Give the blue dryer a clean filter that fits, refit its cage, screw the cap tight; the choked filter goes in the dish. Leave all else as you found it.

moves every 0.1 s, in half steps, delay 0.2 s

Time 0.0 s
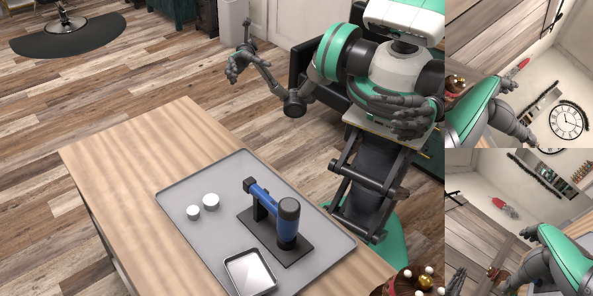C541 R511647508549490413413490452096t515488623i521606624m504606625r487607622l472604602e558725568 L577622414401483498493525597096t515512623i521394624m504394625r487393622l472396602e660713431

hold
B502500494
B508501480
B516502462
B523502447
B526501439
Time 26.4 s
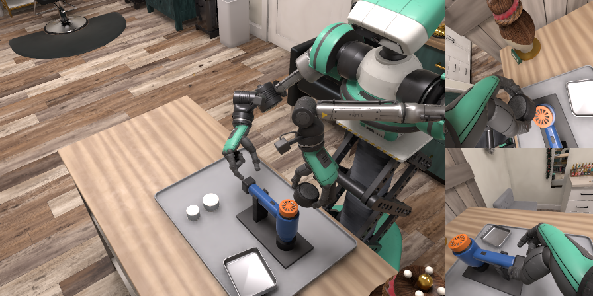C541 R507693442540572444418500442030t514515624i514577625m506544568r490541559l478540554e527707554 L542681407472595514428469563052t515487624i524421626m506419625r490457556l478458551e618621405

R563464425503510503500i500504500r500500502e501482409 L559508490516504532500
R563470422504510504500m500500502r500499503l500500502e508482405 L552512492515504531500
R563484422504510501500m500500501r500500502e513482413 L537514493512504522500
R558496428503510503500r500500502l500500502e507474432 L523512497509502514500
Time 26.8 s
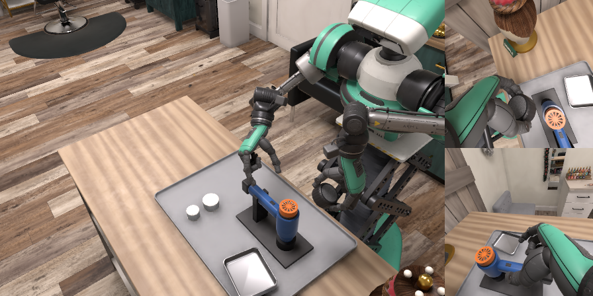C541 R518684428535575443415500448045t515506624i515588625m506543573r490540563l478540557e525702538 L554681405451583526440446559052t515487624i524421626m506419625r490457556l478458551e643626395

R540506447e498472459 L510506498
R522508468501504501500l501500501e498482479
R510506487l501500501e501494490 L499500501
hold
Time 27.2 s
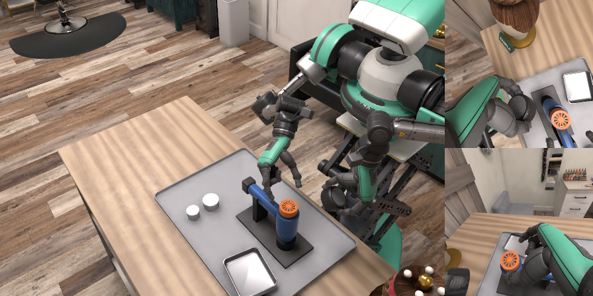C541 R528684414530576443412500453046t515505624i515588625m506544574r490540566l478540559e526698524 L558683404443577531447438557052t515487624i524421626m506419625r490457556l478458551e655632392

L500500500500500500500
hold
hold
hold
R500504500t500504500i500494500
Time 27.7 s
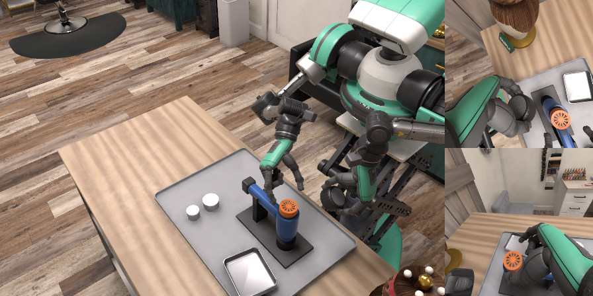C541 R529684413530577443412500453046t515505624i515588625m506544574r490540566l479540559e526697523 L558683404444577531446438557052t515487624i524421626m506419625r490457556l478458551e655632392

R501510496
R503522494t500504500
R504528493t500501500
R503532491t500506500i500493500m500500499r500500499l500500499 Lt502479497i499510498m499512498
R504532490t500501500i500499500m500500501r500500501l500499500
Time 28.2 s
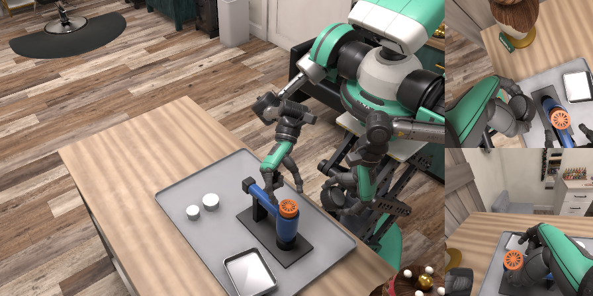C541 R530686413530577443412500453039t515509624i515583625m506544574r490540566l479540559e527697523 L558683404444577531446438557052t515487624i524421626m506419625r490457556l478458551e655632392

R504526493t500503500i500497500m501500500r499500500
R501516496i500498500m500500501r500500501
Rt500507500i500491500
R500502500500498500500t500511500i500488500 Lt501478497i499510499
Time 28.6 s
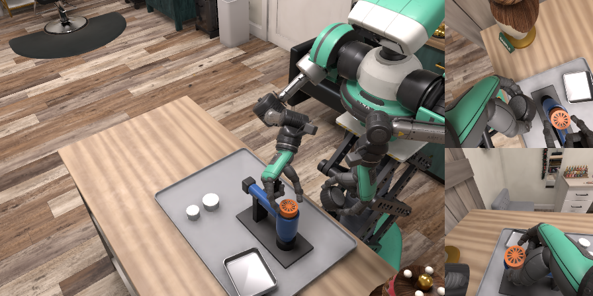C541 R530693411530577443412500453035t515512624i515580625m506544574r490540566l479539559e528700524 L558683404444577531446438557052t516487624i524421625m505419626r490457556l478458551e655632392

Rt500511500i500491500
Rt500503499i500496499m500500499r500500499
Rt501510498i502488497m500500497r500500497l500501498
Rt501518496i502480495l501500497
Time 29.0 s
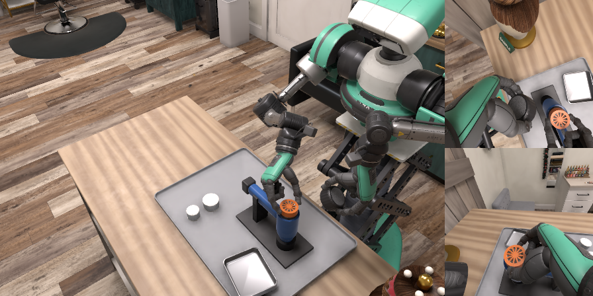C541 R530694411531577443412500452028t515516625i515575626m506543574r490540566l479539559e528700524 L558683404444577531446438557052t516487625i524421625m505419626r490457556l478458551e655632392

Rt501520496i502480495m500500497r500500497l501501497
R501498501t501521496i502479495m500500497r500500497l501501497 Lt500478496m501511497
R501494501i503479495m500500497r500500497
R500488500m500500497r500500497l500500498
R500476500m500500497r500500497l500500498
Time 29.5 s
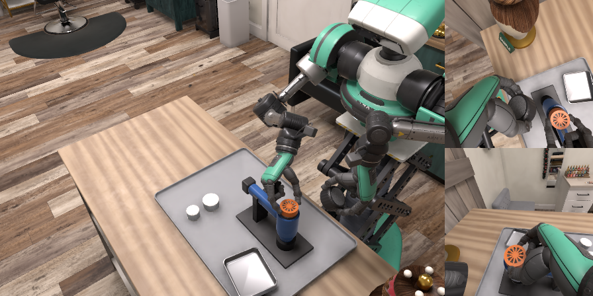C541 R530694411531577443412500452027t515517624i515574625m506544570r490540562l479540555e528700524 L558683404444577531446438557052t516487624i524421625m506419626r490457556l478458551e655632392

R504466504e487478496
R510458515m500500497r500501497l500501498e477470503
R516460532500498500500
R520476558m500500497l500501498
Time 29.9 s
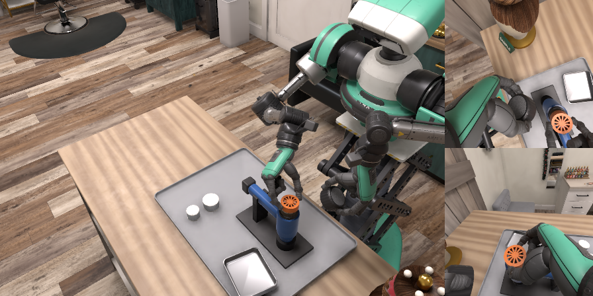C541 R531688411531577443412500452027t515517624i515574625m506544567r490540559l479540553e527698523 L558683404444577531446438557052t516487624i524421625m506419625r490457556l478458551e655632392

R519498579500496500500
R511526590m500501498r499501499l500501499 L501500501499500501500
R498544592500496500500
R492556589e508532610
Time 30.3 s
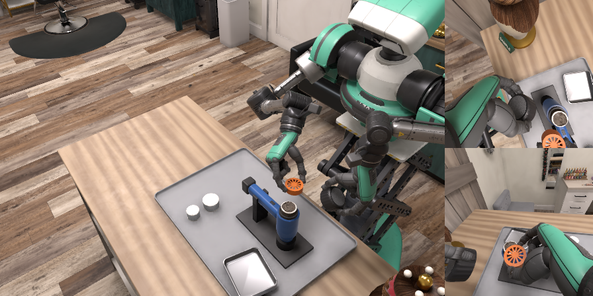C541 R535685424531576444413500451027t515517624i515574625m506544563r490541557l478541551e523696530 L558683404444577531447438557052t516487624i524421625m506419625r490457556l478458551e655632392

R487562587501496499500r500502499e514528616
R482566582501496499500
R479568580500496500500
R476568577500496500500
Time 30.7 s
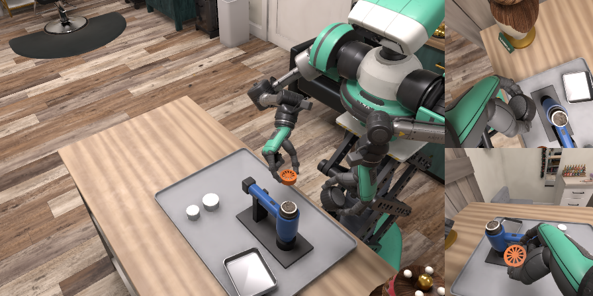C541 R533697442533576444414500449027t515517624i515574625m506545563r490543556l478542551e524702552 L558683404443576531447438557052t516487624i524421625m506419625r490457556l478458551e655632392

R475572576500496500500
R471574571501496499500e532470605
R465574566501496499500e535470588
R459574555
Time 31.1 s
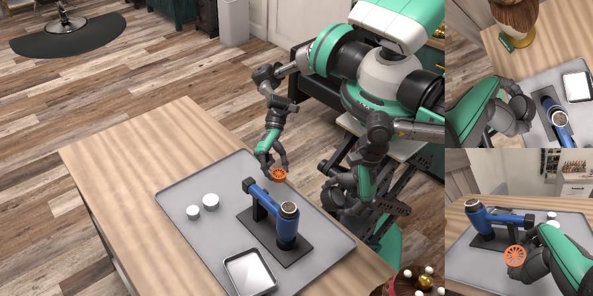C541 R528712458534576445415500447027t515517624i515574625m506545563r490543556l478542551e529700577 L558683404443576531447438557052t516487624i524421625m506419625r490457556l478458551e655632392

R457570542500498500500
R464552526
R475532515
R489514506 L500498500
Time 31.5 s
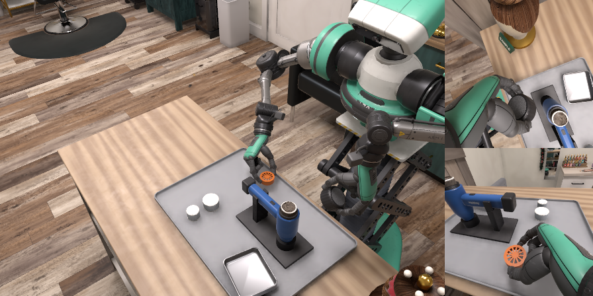C541 R519726468535576446416500445027t515517624i515574625m506545563r490543556l478542551e534694592 L558683404443576530447438557052t516487624i524421625m506419625r490457556l478458551e655632392

R496504502501500501500
R500500500
hold
hold
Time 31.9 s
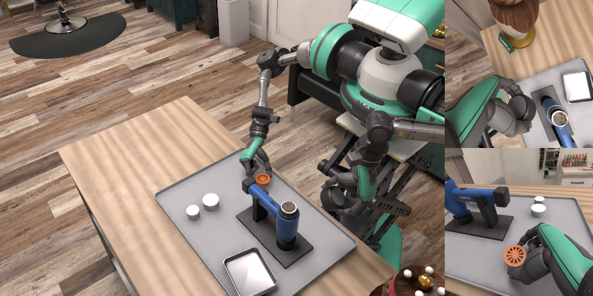C541 R517729469535577446416500445027t515517624i515574625m506545563r490543556l478542551e535693593 L558683404443576530447438557052t516487624i524421625m506419625r490457556l478458551e655632392

R500504500
R503510500
R503516500
R503516500
R500512500
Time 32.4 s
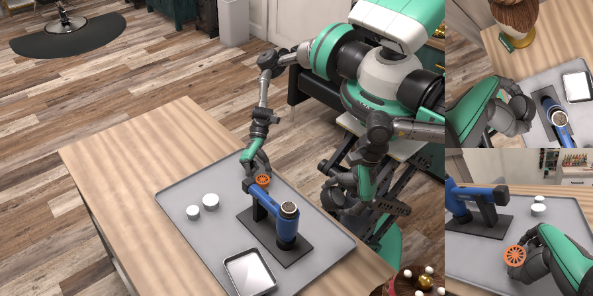C541 R517730469535577446416500445027t515517624i515574625m506545563r490543556l478542551e535693593 L558683404443576530447438557052t516487624i524421625m506419625r490457556l478458551e655632392

R500508500t501515498i501485497
R499502501500498500500t500504500i500496500
Rt500499500i500501500
R500502500500498500500t500499500i501501500
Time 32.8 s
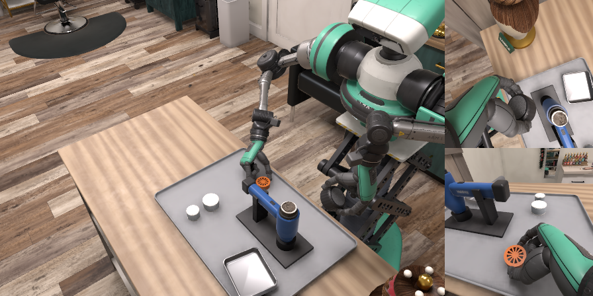C541 R517733469535577446416500445027t515517624i515574625m506545563r490543556l478542551e536694593 L558683404443576530447438557052t516487624i524421625m506419625r490457556l478458551e655632392

Rt500498500i501502500
R500500500t500498500i500502500
Rt500494500i500507500m500499502r500499502l500499501
Ri500508500m500499506r500498504l500498504
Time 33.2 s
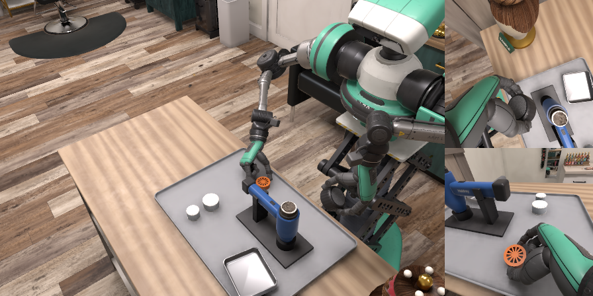C541 R517733469536577447417500444031t515514624i515576625m506545563r490543556l478542551e535694593 L558683404443576530447438557052t516487624i524421625m506419625r490457556l478458551e655632392

Rt500497500i500506500m500498507r500497505l501497504
Rt500499500m500499507r500499506l501499505
R500498500m500500506
R499490501i500501500m500501504r500500504l500500503
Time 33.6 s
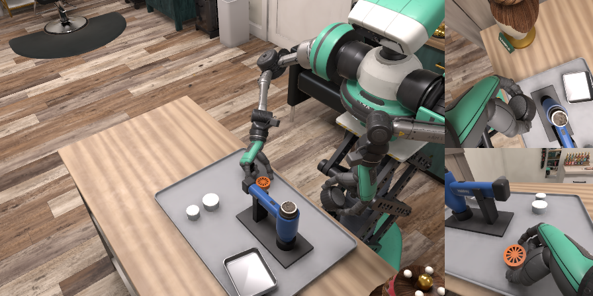C541 R517733469536577447417500444039t515509624i515584625m506543568r490541559l478540554e535694593 L558683404443576530447438557052t516487624i524421625m506419625r490457556l478458551e655632392

R499480504
R502462507r500500502l500500502
R507444507m500500501
R520428494504502501500r500500501l501500501
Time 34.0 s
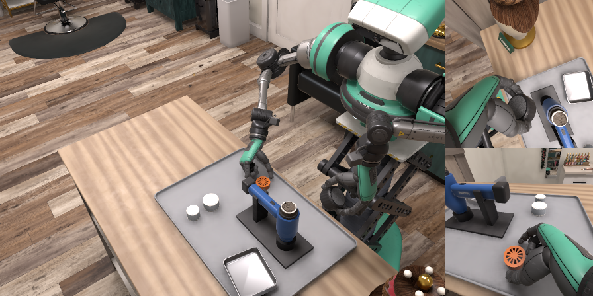C541 R517731470536577447417500444040t515509624i515585625m506543574r490540564l478539558e535693594 L558683404443576530447438557052t516487624i524421625m506419625r490457556l478458551e655632392

R533420477506504503500
R539418457504504504500
R537420441503504503500
R534424430506504503500
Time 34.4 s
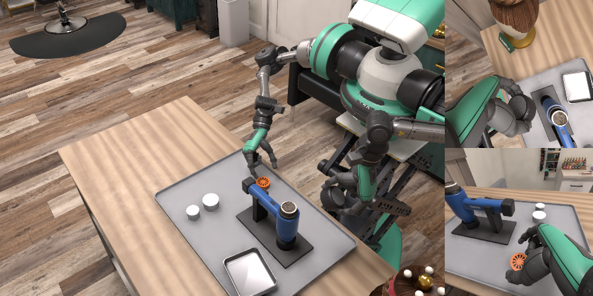C541 R521718469534578448416500445040t515509624i515585625m506543574r490541566l479539559e532691592 L558683405443577530447438557052t516487624i524421625m506419625r490457556l478458551e655632392

R532430423506504503500
R529436417506504503500
R525438413506504503500
R519442410504504504500
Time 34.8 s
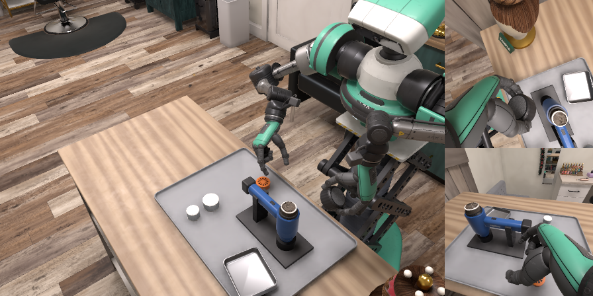C541 R528702455531580449415500448040t515509624i515585625m506543574r490540566l479539559e526699571 L558683404443577530447438557052t516487624i524421625m506419625r490457556l478458551e655632392

R518446409504504504500
R512452406504504504500e498470377
R506458404504504504500e506466387
R495472407504504504500e509466404
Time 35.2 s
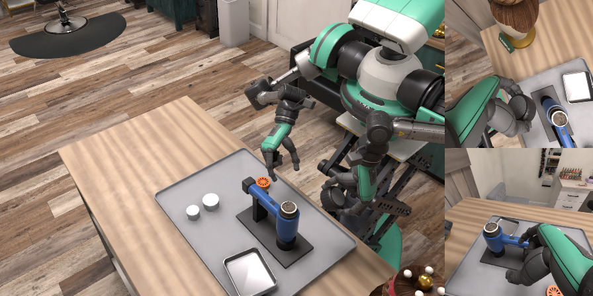C541 R532690437528583452413500450040t515509624i515585625m506543574r490540566l479539559e521697543 L558683404443577530447438557052t516487624i524421625m506419625r490457556l478458551e655632392

R487484415503504503500e512468423
R481496438501504501500e509476453
R482502464e500478480
R487506485e496488496
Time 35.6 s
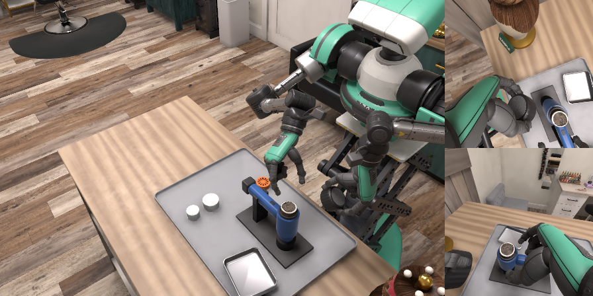C541 R532684418525585454412500452040t515509624i515585625m506543574r490540566l479539559e522690522 L558683404443577530447438557052t516487624i524421625m506419625r490457556l478458551e655632392

hold
hold
hold
R500504500t500503500i500497500
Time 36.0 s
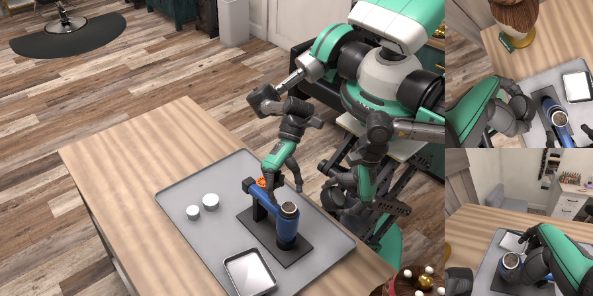C541 R529685413524586454412500453040t515509624i515585625m506543574r490540566l479539559e522687519 L558683404443577530447438557052t516487624i524421625m506419625r490457556l478458551e655632392

R501510499t500504500i500495500
R504520496t500504500
R506526494t500504500i500496500
R507530493t500504500i500495500m500500499
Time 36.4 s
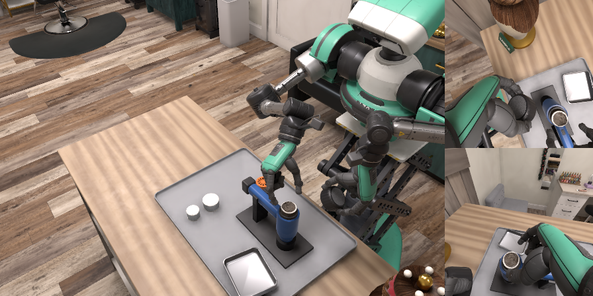C541 R529686412524585454412500453036t515512624i515581625m506543574r490540566l479539559e522687519 L558683404443576530447438557052t516487624i524421625m506419625r490457556l478458551e655632392

R507530493t500501500i500499500m500501500
R504524496t500503500i500496500m500500499
R503516497t500502500m500500501
Rt500507500i500492500
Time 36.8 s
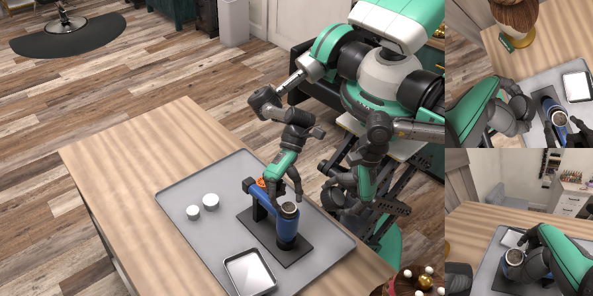C541 R531692411524585454412500453031t515515624i515578626m506544574r490540566l479539559e523689520 L558683404443576530447438557052t516487624i524421625m506419625r490457556l478458551e655632392

R501502499500498500500t500512500i500489500
Rt500511500i500498500
Rt500502499i500495499m500500499
Rt501509497i502487496m500500497r500500498l500500498
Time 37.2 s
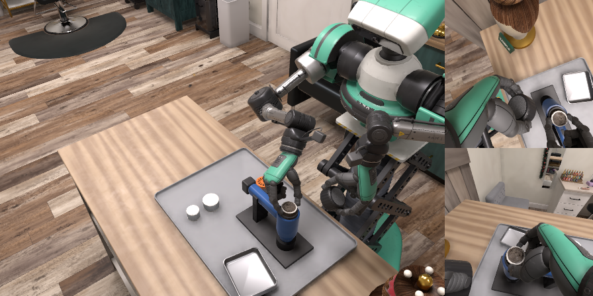C541 R531694410525585454412500453022t515521625i515573626m506543575r490540566l479539559e523690520 L558683404443576530447438557052t516487624i524421625m506419625r490457556l478458551e655632392

Rt501516495i502478494r500500497
R499498501t501518495m500500497l501500497
Rt501520495i502480495m500500497r500500497
R501494501i503480495m500500497r500500497l501501498
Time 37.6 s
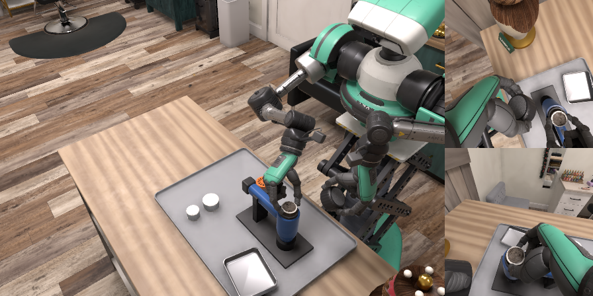C541 R531694410525585454412500453021t515521624i515571625m506543572r490540564l479539557e523690520 L558683404443576530447438557052t516487624i524421625m506419625r490457556l478458551e655632392

R501488501m500500497l500500498
R501482501m500500497r500500497l500500498
R500474500
R500470500m500500497r500501497l500501498
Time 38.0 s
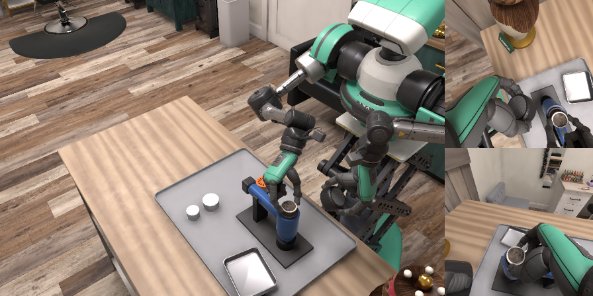C541 R531693410525586454412500453021t514521624i515571625m506544568r490540561l479540555e523690520 L558683404443576530447438557052t516487624i524421625m506419625r490457556l478458551e655632392

R500472500e490474496
R500480503m500500497l500501498e487474502
Rm500501498r499501498e492484503
hold
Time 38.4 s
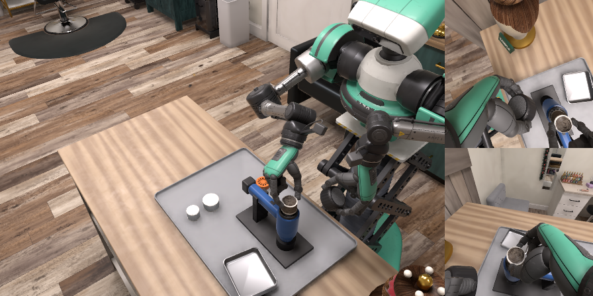C541 R531687410525585454412500453021t514521624i515571625m506544565r490541558l479541553e522686519 L558683404443576530447438557052t516487624i524421625m506419625r490457556l478458551e655632392

R500500500
Rm500501499r500502499l500501499
R501498499
R504494487500498500500
R504490473500496500500e501474479
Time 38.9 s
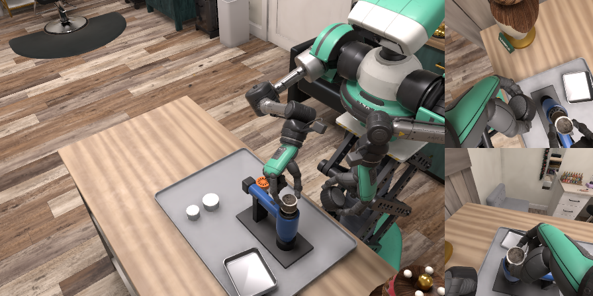C541 R531687410525585454412500453022t514521624i515571625m506545563r490543556l478541551e521684519 L558683404443576530447438557052t516487624i524421625m506419625r490457556l478458551e655632392

R494490448500494500500e499454472
R481496427500492500500e502438463
R463516420500490500500e506442462
R446534426499490501500e515466464
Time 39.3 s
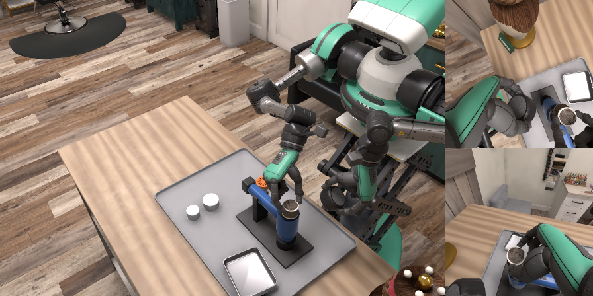C541 R530685403526586455414500450022t514521624i515571625m506545562r490543556l478542551e521680515 L558683404443576530447438557052t516487624i524421625m506419625r490457556l478458551e655632392

R435554438499490501500
R432566449499490501500
R434580465500490500500
R439586480497490500500
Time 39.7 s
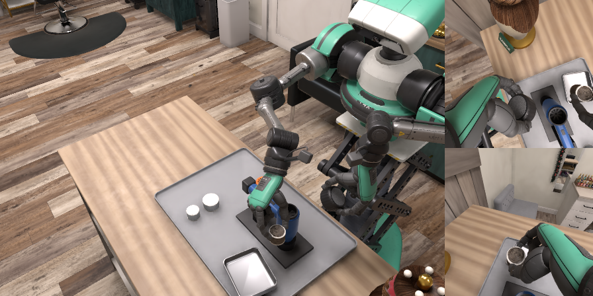C541 R519693388529586458418500443022t514521624i515571625m506545562r490543556l478542551e524672508 L558683404443576530447438557052t516487624i524421625m506419625r490457556l478458551e655632392

R446590493497490500500
R455588504499490501500
R469568509500492500500
R480544509
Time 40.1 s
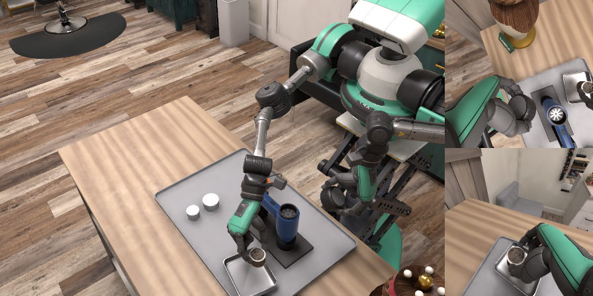C541 R508711384533586460422500437022t514521624i515571625m506545562r490543556l478542551e529675503 L558683404443577530447438557052t516487624i524421625m506419625r490457556l478458551e655632392

R493520504499498501500
R499508501
hold
hold
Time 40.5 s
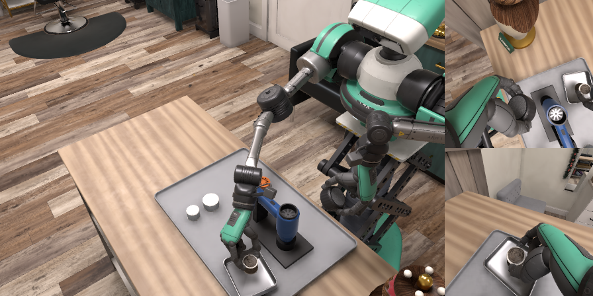C541 R504719386534586461424500435022t514521624i515571625m506545562r490543556l478542551e530679503 L558683404443576530447438557052t516487624i524421625m506419625r490457556l478458551e655632392

R500504500
R500510500
R501522501
R501530501
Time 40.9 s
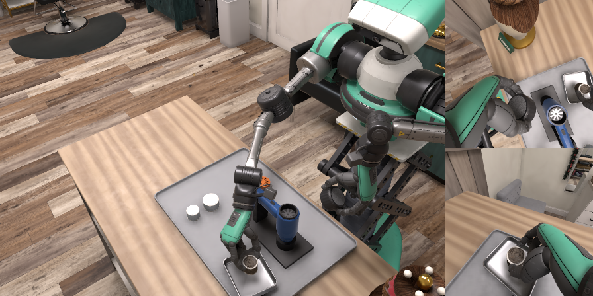C541 R504720386533586461424500435022t514521624i515571625m506545562r490543556l478542551e530679503 L558683404443576530447438557052t516487624i524421625m506419625r490457556l478458551e655632392

R499532501
R500526500
R500516500
R500510500t502515497i502485496
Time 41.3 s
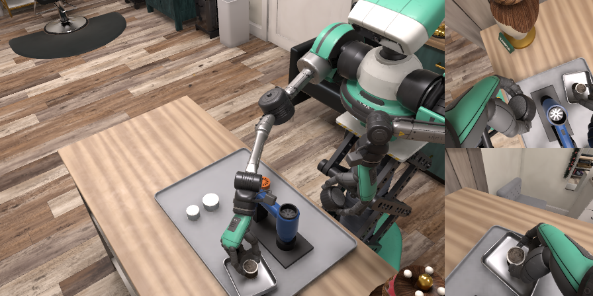C541 R504726386533586461424500435022t514521624i515571625m506545562r490543556l478542551e531681503 L558683404443576530447438557052t516487624i524421625m506419625r490457556l478458551e655632392

Rt501505499i501495499
R501500501500498500500t500499500i500501500
Rt499499500i500501500
R500500500t500498500i500501500
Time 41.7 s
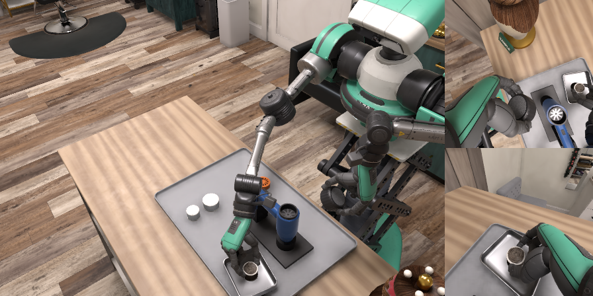C541 R504728386533586461424500435023t515521624i515572625m506545562r490543556l478542551e532682502 L558683404443576530447438557052t516487624i524421625m506419625r490457556l478458551e655632392

Rt500498500i500502500
Rt500494500i500506500m500499502r500499501l500499501
Rt500493500i500507500m500499505r500499502
Rt500495500m500499506r500498506l500499504
Rm500500506r500499504l501497505
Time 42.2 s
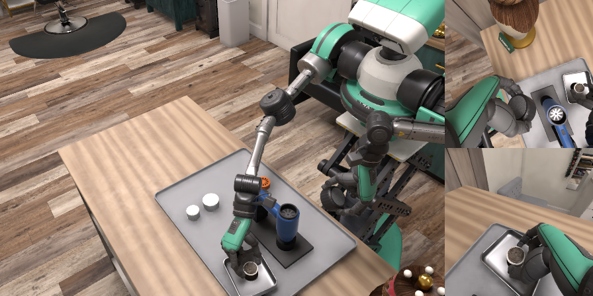C541 R504728386534586461425500434028t515517624i515575625m506545563r490543556l478542551e532682502 L558683404443576530447438557052t516487624i524421625m506419625r490457556l478458551e655632392

R500498500t500498500i500503500m500500506r500498507l501498506
R499490501t500496500i500504500m500499505r500499505l501499504
R496480507i500504500r500499504l500501503
R489466514500504500500m500500502r500500502l500500502
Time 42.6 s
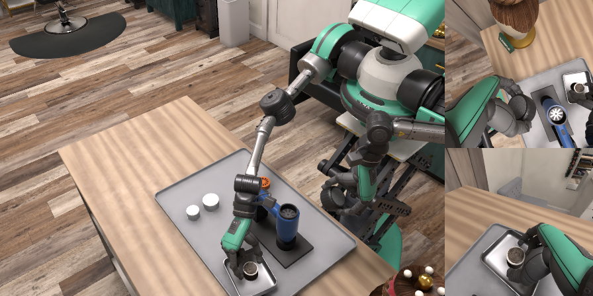C541 R504728386534586461425500434035t515512624i515581625m506544570r490541562l479539556e532682502 L558683404443576530447438557052t516487624i524421625m506419625r490457556l478458551e655632392

R482456524499510499500
R473454543496518499500
R462460560493526499500e455514570
R454472572493532499500e460520577
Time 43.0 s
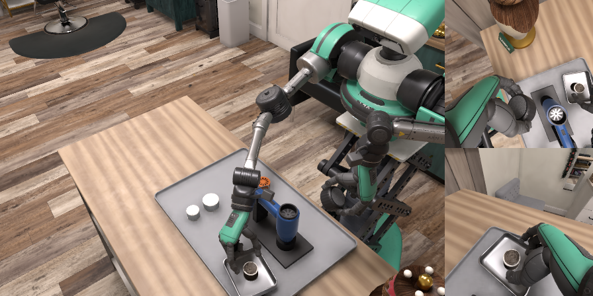C541 R502721388533585460423500437040t515509624i515585625m506544574r490540566l478539559e528681506 L558683404443576530447438557052t516487624i524421625m506419625r490457556l478458551e655632392

R451480575493534496500
R450486579493534496500
R450490579493534499500
R448496581493534499500
